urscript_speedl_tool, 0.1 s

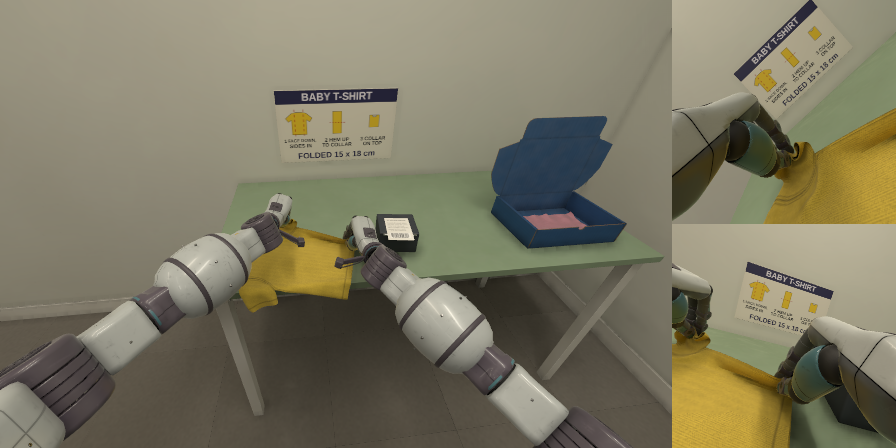R 40 563 723, -29 74 61, 12 -60 79, 0, tips 18 50 153, 29 63 155, 6 63 154. L -177 546 812, -12 78 61, -12 60 -79, 0, tips 21 -55 152, 31 -68 156, 5 -60 155. Base. Head -5 35. Camera 1382, 0 57 82, 100 0 0

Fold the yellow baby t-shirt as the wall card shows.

speedl(in_tool([0.001, -0.010, -0.017, -0.12, -0.05, -0.02]), a=5) # right
rq_move(255) # right
set_thumb([0.000, 0.000, 0.000]) # right
set_index([0.000, 0.000, 0.000]) # right
set_middle([0.000, 0.000, 0.000]) # right
speedl(in_tool([-0.023, 0.050, -0.085, 0.19, -0.09, -0.03]), a=5) # left
rq_move(255) # left
set_thumb([0.000, 0.000, 0.000]) # left
set_index([0.000, 0.000, 0.000]) # left
set_middle([0.000, 0.000, 0.000]) # left
set_base([0.000, 0.000, 0.00])
set_head([0.00, 0.00])
